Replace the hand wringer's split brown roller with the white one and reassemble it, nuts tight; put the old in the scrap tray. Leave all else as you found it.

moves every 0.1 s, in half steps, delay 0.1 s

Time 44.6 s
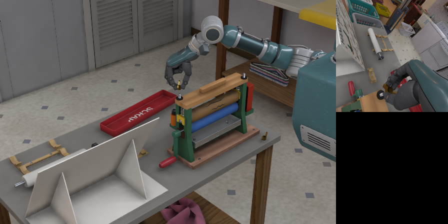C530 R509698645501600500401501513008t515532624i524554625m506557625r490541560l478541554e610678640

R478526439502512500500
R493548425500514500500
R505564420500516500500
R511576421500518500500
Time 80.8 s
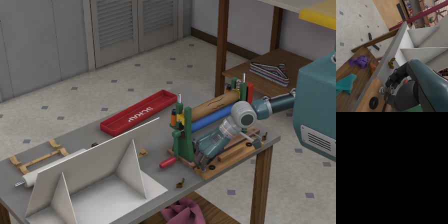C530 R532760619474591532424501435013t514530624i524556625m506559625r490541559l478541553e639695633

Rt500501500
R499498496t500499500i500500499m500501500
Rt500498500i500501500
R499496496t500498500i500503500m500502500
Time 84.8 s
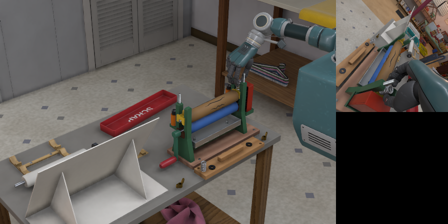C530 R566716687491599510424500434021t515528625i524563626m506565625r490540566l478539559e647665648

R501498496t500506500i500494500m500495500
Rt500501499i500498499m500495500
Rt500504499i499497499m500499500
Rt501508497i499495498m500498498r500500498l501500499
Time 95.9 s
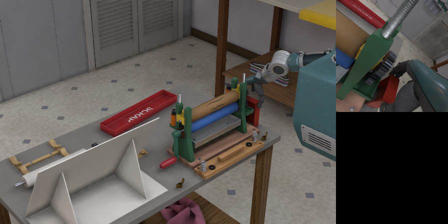C530 R583745701501600501435500576064t515508625i524587626m506587625r490543556l478541551e665671641

R498458499500492500500r500497504l500499503
R496466501502490501500t500494500i500504500m500503500r500500505l501498506
R496480501502492501500r500499503l500499504
R498492499500494500500r500500502l500500503
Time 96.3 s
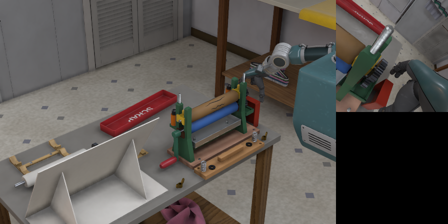C530 R582738702501600502431499572079t515500625i524594626m506593625r490541561l478539556e667667642

Rt500501500r500500502l500500502
Rr500500502
Rr500500502l501500502
Rr500500502
Rt500499500i499500500m500499500
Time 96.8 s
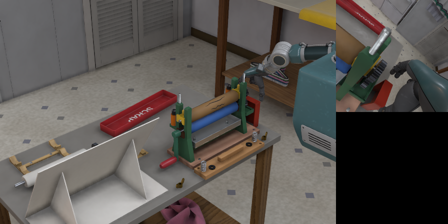C530 R582738702501600501430500571078t515500625i524594626m506593625r490541564l479540559e666667642

Rt500497500i497503500m499487497
Rt501492500i495508500m498464482
Rt500490499i493510499m499457463r500499501
Rt500491498i494507498m501467459l500499500
Rm501486472
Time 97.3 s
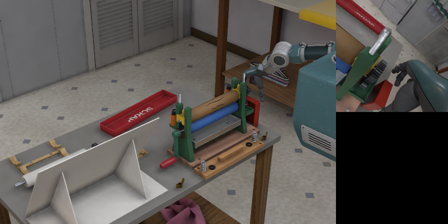C530 R582738701501600501430500571072t515493624i519602625m505557607r490541565l479540559e666667642

hold
Rm501499494
Rm501500495
Rm500500496
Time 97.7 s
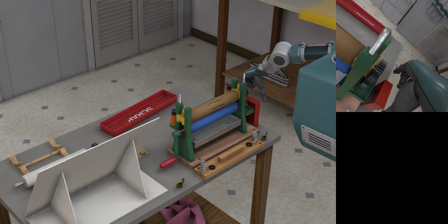C530 R582738701501600501430500571071t515488623i515603625m506543578r490540566l479539559e666667642

hold
Rt500508502i500498501
R500492498502494500500t500513502i500492501
R499482496504484499500t500516501i500488501
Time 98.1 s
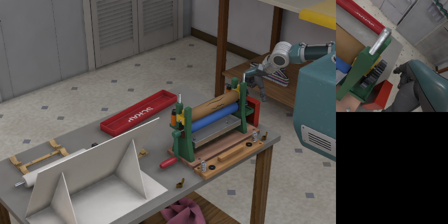C530 R582738701501600501430500571066t515492624i515602625m506543574r490540566l479539559e666667642

R499464496506470500500t500512500i500488500
R499452494506456500500t500510500i500490500
R498444492508448500500t500511500i500490500
R498442492508446500500t500513500i500489500
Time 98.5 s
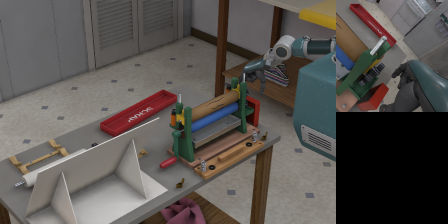C530 R581730701500600505415498553042t515508625i515586626m506543574r490540566l479539559e668664642

R495442489508444498500t500511500i500490500
R493440489508444498500t500509500i500489500
R488442485508444500500t500508500i500488500
R487446483508444500500t500508500i500493500
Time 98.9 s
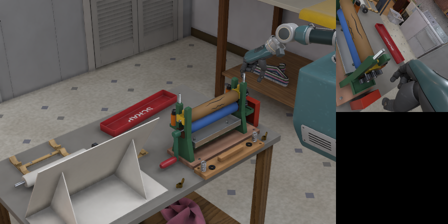C530 R580719700498600510401497517022t515521625i515573626m506543574r490540566l479539559e668662642

R482448478510444499500t501504500i500494500
R479452474510444498500t501500499i500497499
R473460468508444498500t501506498i501491498m500500499r500500499e464494513
R468468465508444498500t500502500i500499500m500501500r500500501
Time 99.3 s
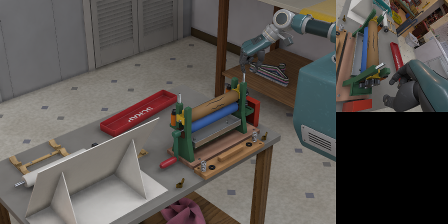C530 R576709696494599514403497477013t515526624i516565625m506543574r490540566l479539559e664661644

R463482460508446500500m500500501
R463496460508448500500m500500501r500500501
R470504464506456499500i499501500
R479506474504468499500
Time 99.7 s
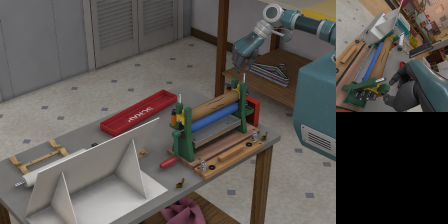C530 R568706688488598516420500440011t515528624i515565626m506543574r490540566l479539559e654662647

R488504485502482500500
hold
hold
hold
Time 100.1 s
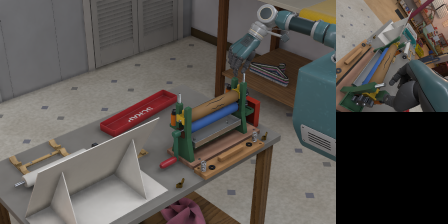C530 R567707687487598515425501434011t515528624i515565626m506543574r490540566l479539559e652662647

R500506498
R500516498
R500532498
R501540498
R501544498
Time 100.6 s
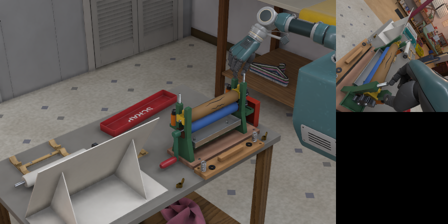C530 R567712687487598515425500434011t515528624i515565626m506543574r490540566l479539559e651665647

R501540498
R499532496
R499522496
R499510496
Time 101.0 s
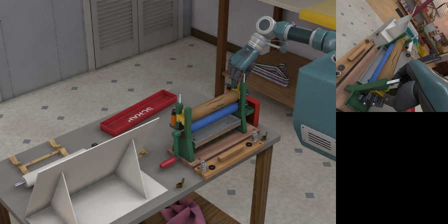C530 R567719687487598515425500434011t515528624i515565626m506543574r490540566l479539559e651667646

hold
hold
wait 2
Rt499503500i500497500
Rt500506500i501494500
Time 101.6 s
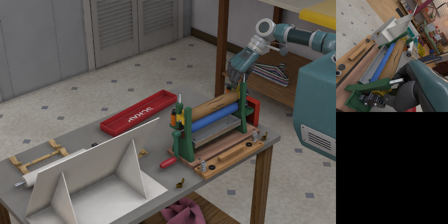C530 R567720687487598515425501434011t515528624i515565626m506543574r490540566l479539559e651668646

hold
Rt500505500i501494500
Rt500505500i501494500
Rt499505500i500494500
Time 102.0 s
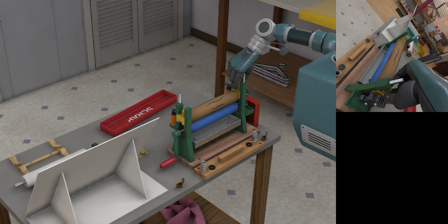C530 R567720687487598515425501434002t515534625i516559626m506543574r490540566l479539559e651668646

Rt500502499i500497499
Rt500504498i500495498m500500498r500500498l500501499
Rm500500497r500500497l501501498
Rt501507498i501494498m500500497r500500497l501500497
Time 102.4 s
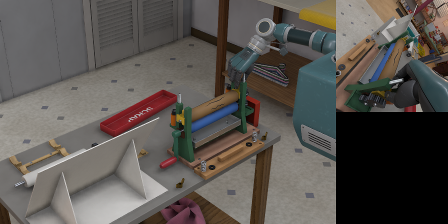C530 R567720687487598515425501434000t515535625i516557626m506543574r490540566l479539559e651667646

Rm500500497r500500497l500500498
hold
Rm500500497r500501498l500501499
hold
R501492496
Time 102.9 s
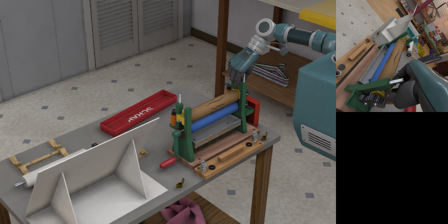C530 R567720687487598515425501434000t515535624i516556626m506544569r490541561l479540556e651668646

R501482496e501488504
R500460498
R500436498
R499416496
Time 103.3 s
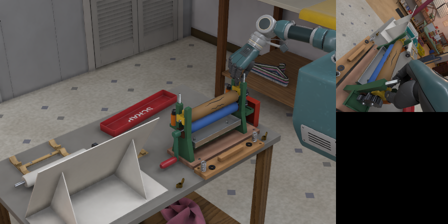C530 R567713687487598516425501434000t515535624i516556626m506544568r490541561l479540555e651664647

R501406496
R503400495
R505394497e501460506
R513402495
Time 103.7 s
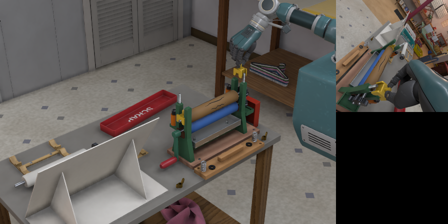C530 R567696687487598516424500434000t515535624i516556626m506544568r490541561l479540555e652660648

R525422494
R537458493
R545498491
R551538489
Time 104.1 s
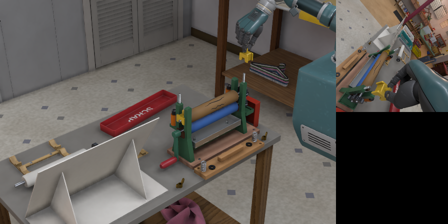C530 R572684686487598516424501434000t515535624i516556626m506544568r490541561l479540555e655654648

R553568491
R553588491
R551598491
R547604490e540516479
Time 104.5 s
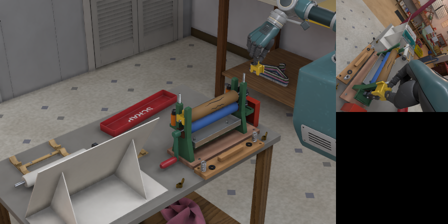C530 R583698685487598515425500434000t515535624i516556626m506544568r490541561l479540555e665656645

R543606491e529516484
R539606492e521518486
R535606493
R533608494
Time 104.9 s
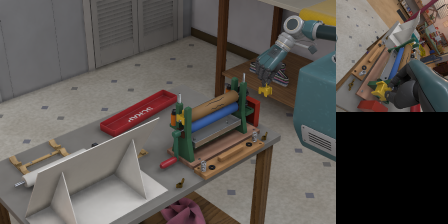C530 R593722684487598515425500434000t515535624i516556626m506544568r490541561l479540555e673661640

R529610493
R525610494
R521608495
R516598496
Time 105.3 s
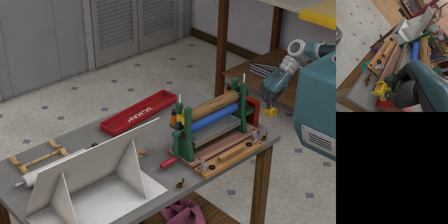C530 R598742683487598515425500434000t515535624i516556626m506544568r490541561l479540555e673666639

R509582496e475534498
R503562497
R501542498
R499524496
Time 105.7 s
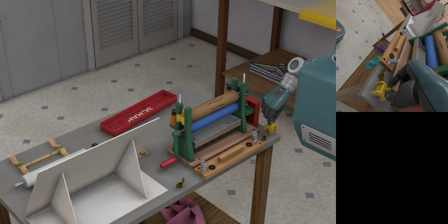C530 R600759683487598515425500434000t515535624i516556626m506544568r490541561l479540555e667675638

hold
hold
hold
Rt500503499i500497499
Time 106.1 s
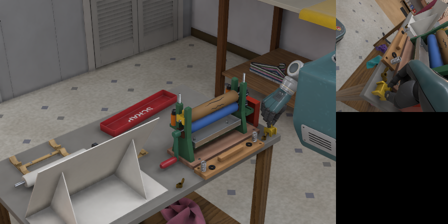C530 R600760683487598515425500434000t515535624i516556626m506544568r490541561l479540555e667675638

Rt500499500i500499500
R501496498i500501500
R501494498t500499500i500502500
R500486498t500498500i500503500
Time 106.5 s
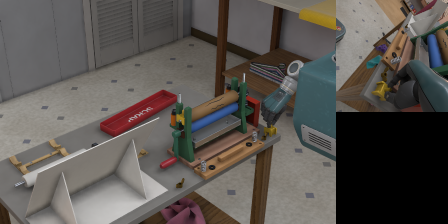C530 R600760683487598515425501434002t515534624i516557626m506544568r490541561l479540555e667675638

R499476494502500500500t500497500i499503500
R496456484t500494500i499508500m500500502r500500502l500500501
R493440471502500501500t500496500i499506500m500499503l500499502
R473430457505498503500m500499504l500499503
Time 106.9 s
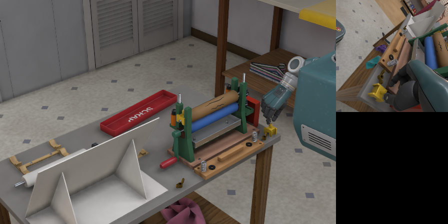C530 R599754681487598516425501434009t515529625i515562626m506544569r490541562l479540556e670673638

R451430446507496502500m500500502r500500502
R430432444507496502500m500500502l500500502
R420436446507496502500m500501502r500500502
R415442449e479492514
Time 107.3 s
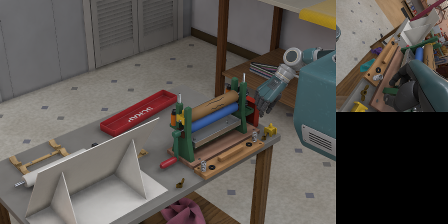C530 R589740672485597521426503433011t515528624i515565626m506543573r490541565l478539559e675667638

R410444453505498503500
R406446456507496502500
R406448456507496502500
R404450456507496502500
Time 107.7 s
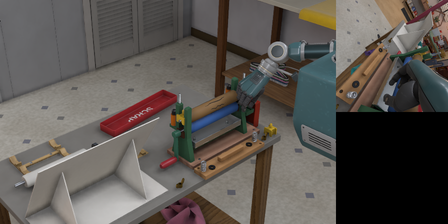C530 R570729663484596524428505431011t515528624i515565626m506544574r490541565l478539559e668666641

R405450458507498502500
R403452459507498502500
R403454459507496504500e424504517
R402458457507496504500e420498516
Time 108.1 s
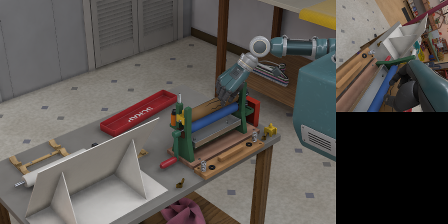C530 R550720656482594528429507430011t515528624i515565626m506544574r490541565l478539559e655668645

R403458459507496502500
R402458457507496502500
R402460457507498502500
R411468459507498502500
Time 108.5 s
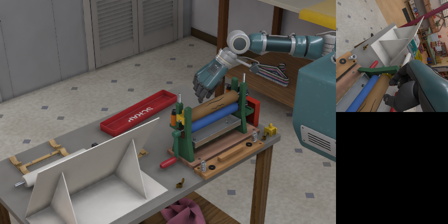C530 R530711648479592532430509429011t515528624i515565626m506544574r490541565l478539559e638668648

R423474464505498503500
R446486473503498503500
R466496482502498501500
R485502489
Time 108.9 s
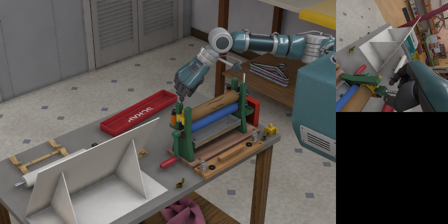C530 R516707642478591534431510428011t515528624i515565626m506544574r490541565l478539559e622667647

hold
hold
hold
R501506496
R500516498
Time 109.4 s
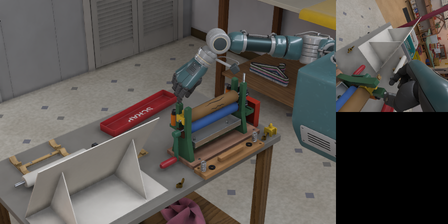C530 R515708642477591535432511428011t515528624i515565626m506544574r490541565l478539559e620668646

R500530498500500502500
R500540498
R501544498
R501542498e501512496
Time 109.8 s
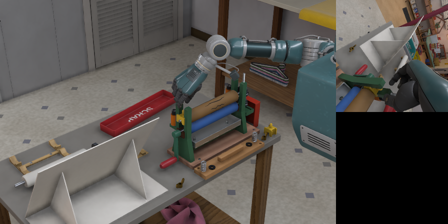C530 R515715642477591535431510428011t515528624i515565626m506544574r490541565l478539559e621671645

R499532496
R499522496
R501510496
hold
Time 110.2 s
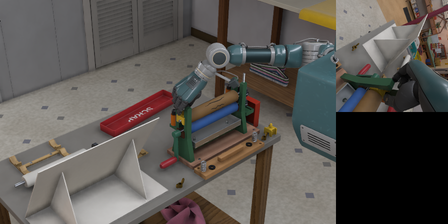C530 R514720642477591535432510428011t515528624i515565626m506544574r490541565l478539559e621672645

Rl501499501
hold
R500500500500502500500
hold
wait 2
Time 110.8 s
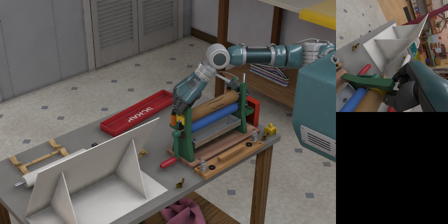C530 R515720641477590536431511428011t515528624i515565626m506544574r490541566l479539560e621673645

Rt500505500i501493500
hold
Rt500505500i501493500
Rt500505500i501493500
Rt500505500i501493500
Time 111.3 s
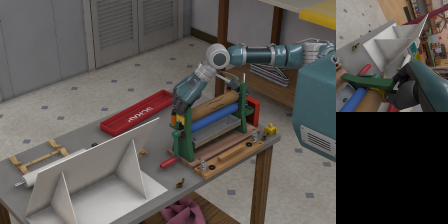C530 R515720641477590536431511428003t515533625i516558626m506544574r490541566l479539560e621673645

Rt500501500
Rt501504498i501493497m500500499r500500499l500500499
Ri501493497m500500497r500500497l500500498
Ri501494497l500500497
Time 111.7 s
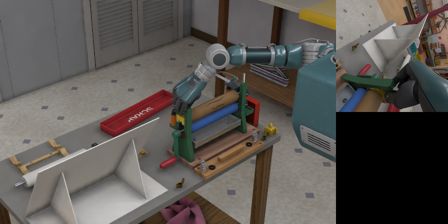C530 R514720641477591536431510428001t515534625i516556627m506544574r491540565l479539559e621673645

Rt500505499i500495498m500500497r499500497
R504500501
Rm500500497r500501498l500501498
hold
R504498501
R504488501
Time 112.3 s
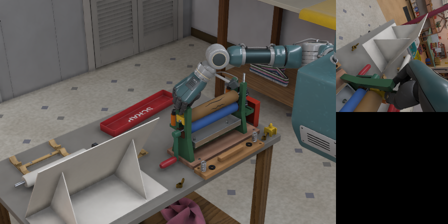C530 R514720641477591535431510428001t515533625i516555626m506544568r490541561l479540555e621673645

R504474501
R504446501
R504422499
R501410498
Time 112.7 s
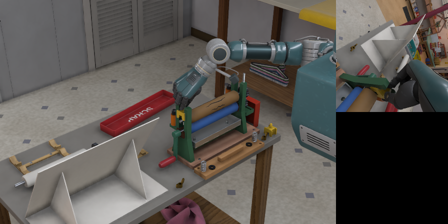C530 R515714642477591535431510428001t515533625i516555626m506544568r490541561l479540555e621671645

R501416496
R511432487
R522452472
R533478452
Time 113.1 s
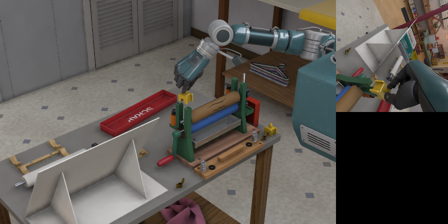C530 R516699641477591535431510429001t515532625i516553626m506544568r490541561l479540555e621664647

R537502433e528502503
R532536422e522516498
R519566421e508530492
R505590429t501506498i500498498
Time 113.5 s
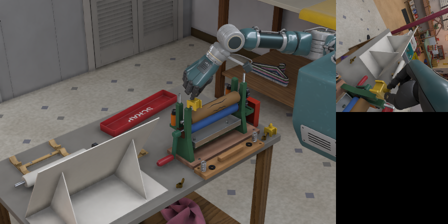C530 R523704626477590536431510429001t515532625i516553626m506544568r490541561l479540555e626666647

R495600439
R490606453
R491610463
R493612471
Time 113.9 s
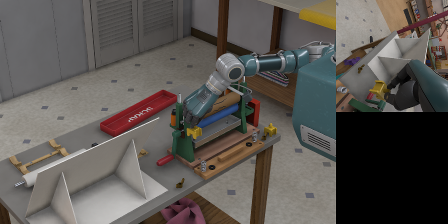C530 R521722617477591536431511428001t515532625i516553626m506544568r490541561l479540555e625675644

R494614477
R494612485
R495608489500500500500
R496592493
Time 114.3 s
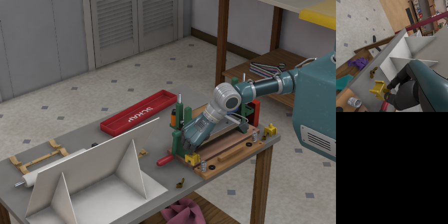C530 R520748613477591535431511428001t515532625i516553626m506544568r490541561l479540555e623688637

R499574496
R500552498
R501534498
R501518496t502507499i500499499
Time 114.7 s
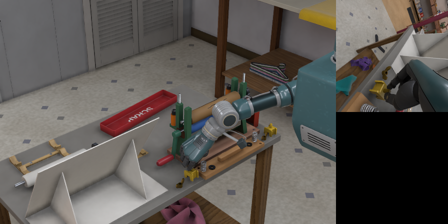C530 R520759613477591535431511428001t515532625i516553626m506544568r490541561l479540555e622692634

hold
R500500498
hold
hold
Rt501504499
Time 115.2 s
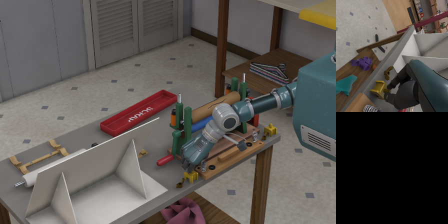C530 R520761613477591535431511428001t515532625i516552626m506544568r490541561l479540555e622693633

R500498498t499500500i500501500
Rt500499500
Rt500499500i500502501
R500490498t500499500i499504501
R500482498t500498500i499505501
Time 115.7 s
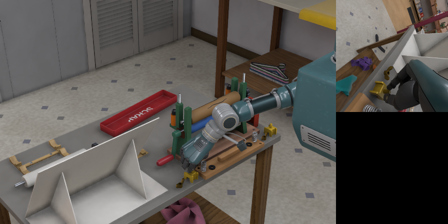C530 R520761613477591535431511428004t515529625i517552626m506544568r490541561l479540555e622693633

R501470498500502500500t500493499i498514499m500500502r500500502l500500502
R503464497500506500500t500496499i498512499m500500504r500499503l500499502
R504470499498508500500t500499499i499508499m500500505l500499503e507488511
R504482499498508500500t501503500m500500502r500500502l500500502
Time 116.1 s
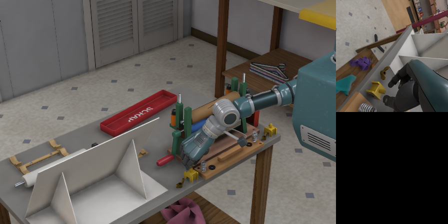C530 R520755613478591536430510430013t515524625i515562626m506544570r490541562l479539557e623692635

R502492500t500504500m500500502r500500502
Rt500504500l500500501
Rr500500502
hold
